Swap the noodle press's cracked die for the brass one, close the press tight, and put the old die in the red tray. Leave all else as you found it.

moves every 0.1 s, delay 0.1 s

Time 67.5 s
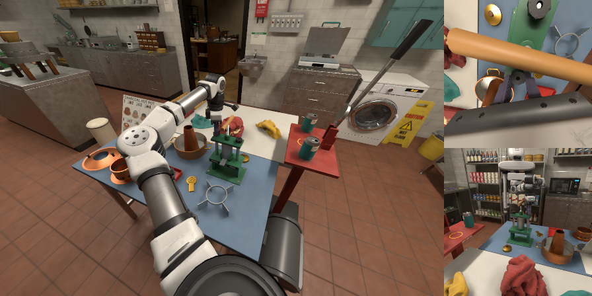C541 R497607402500600500516500401028e454561323 E507541

R500500499499435500500
R500500499499435499500
R500500499500435499500
R500500500500435499500
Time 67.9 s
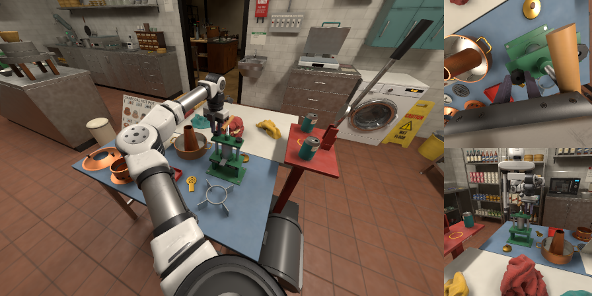C541 R497607402500600500587500451028e454559323 E507541

R500500500500435499500
R500500500500435499500
R500500500500435499500
R500500500500435499500
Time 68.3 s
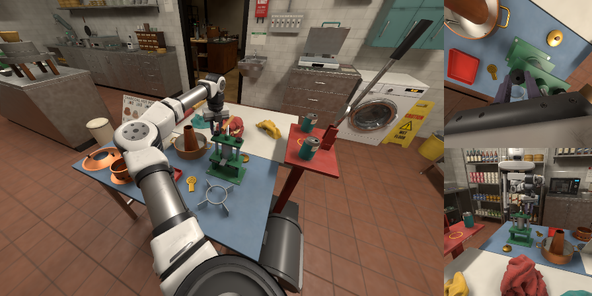C541 R497607402500600500596500527028e455556322 E507541

R500500500500435499500
R500500500500435500500
R500500500500435500500
R500500500500435500500
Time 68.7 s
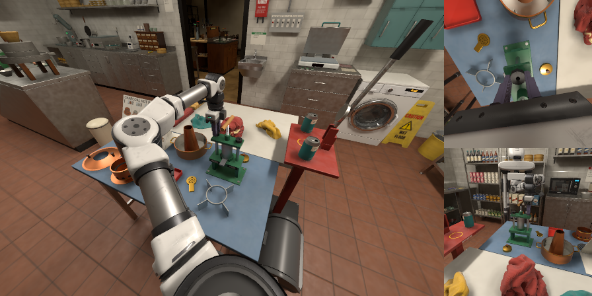C541 R497607402500600500529500596028e456553322 E507541

R500499500500435500500
R500497500500439500500
R500497500500459500500
hold
